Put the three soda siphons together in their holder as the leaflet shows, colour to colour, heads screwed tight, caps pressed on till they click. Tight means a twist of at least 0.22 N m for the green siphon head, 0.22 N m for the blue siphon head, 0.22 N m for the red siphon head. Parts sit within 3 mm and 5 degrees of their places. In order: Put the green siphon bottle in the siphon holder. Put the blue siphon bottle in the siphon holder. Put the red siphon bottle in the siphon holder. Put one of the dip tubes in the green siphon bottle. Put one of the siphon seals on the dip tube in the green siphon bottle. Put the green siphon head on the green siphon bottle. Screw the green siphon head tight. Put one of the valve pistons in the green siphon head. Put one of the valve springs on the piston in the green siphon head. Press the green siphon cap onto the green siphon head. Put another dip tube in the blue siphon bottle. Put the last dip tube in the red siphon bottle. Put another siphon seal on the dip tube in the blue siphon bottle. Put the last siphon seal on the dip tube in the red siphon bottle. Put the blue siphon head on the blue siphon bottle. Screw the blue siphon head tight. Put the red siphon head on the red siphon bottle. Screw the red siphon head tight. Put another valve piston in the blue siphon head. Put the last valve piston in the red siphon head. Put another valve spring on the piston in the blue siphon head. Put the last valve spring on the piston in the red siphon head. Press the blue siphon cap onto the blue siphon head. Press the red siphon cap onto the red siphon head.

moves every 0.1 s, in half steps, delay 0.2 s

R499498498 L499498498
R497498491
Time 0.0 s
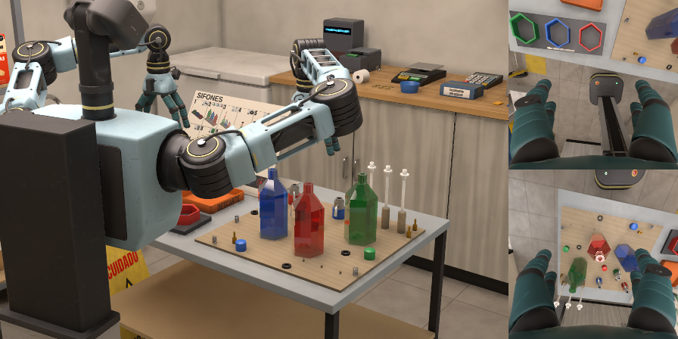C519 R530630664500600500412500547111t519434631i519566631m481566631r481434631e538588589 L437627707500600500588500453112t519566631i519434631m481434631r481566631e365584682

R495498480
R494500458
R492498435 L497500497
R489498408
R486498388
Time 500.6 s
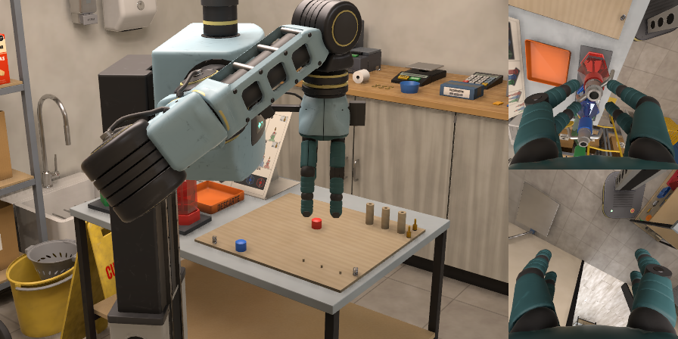C519 R522588480500600500511500599111t519434631i519566631m481566631r481434631e465568443 L445643729500600500478500402036t519526631i519474631m481474631r481526631e452612657

L500500500500362500500e501500502
L500500500500360500500e501502502
L502500499500360500500e500500500
L502500499500362500500e497498499
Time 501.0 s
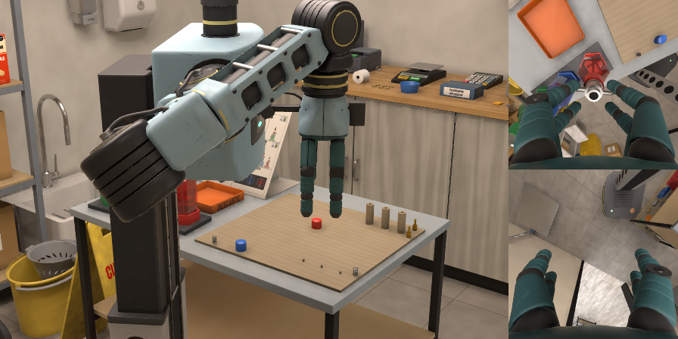C519 R522588480500600500511500599111t519434631i519566631m481566631r481434631e465568443 L445644729500600500555500416036t519526631i519474631m481474631r481526631e452612657

L502498499500362500500e503502501
L500500500500362500500e503502501
L502500499500362500500e500502500
L502500499498362501500e497498499
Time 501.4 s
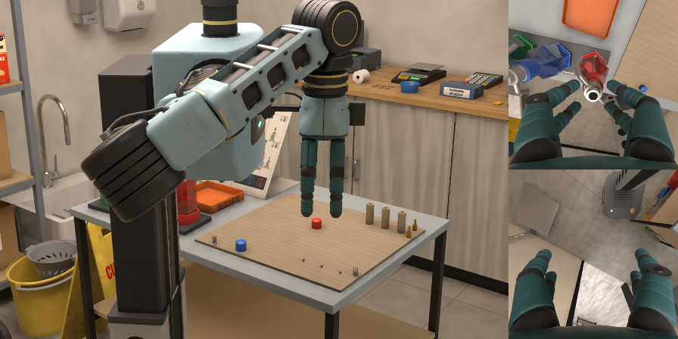C519 R522588480500600500511500599111t519434631i519566631m481566631r481434631e465568443 L445644729501600500598499481036t519526631i519474631m481474631r481526631e453612657

L502500499498376501500e497498499
L500498500500404500500
L500506500501438502500
L502520499
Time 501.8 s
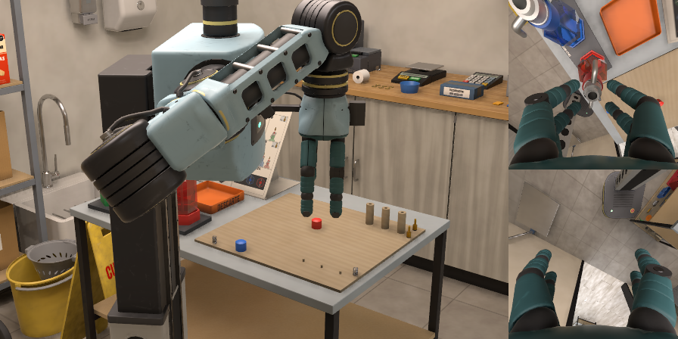C519 R522588480500600500511500599111t519434631i519566631m481566631r481434631e465568443 L445644729501600500586500551036t519526631i519474631m481474631r481526631e452612657

L502538499
L502554499500498500500
L502556499
L502546499
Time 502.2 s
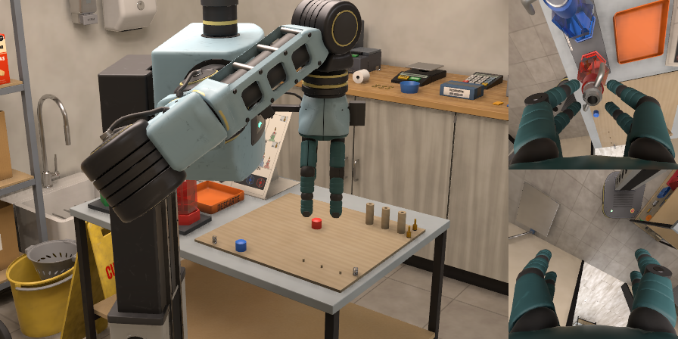C519 R522588479500600500511500599111t519434631i519566631m481566631r481434631e465568443 L445649729500600500579500562036t519526631i519474631m481474631r481526631e454614656

L502530499
hold
hold
hold
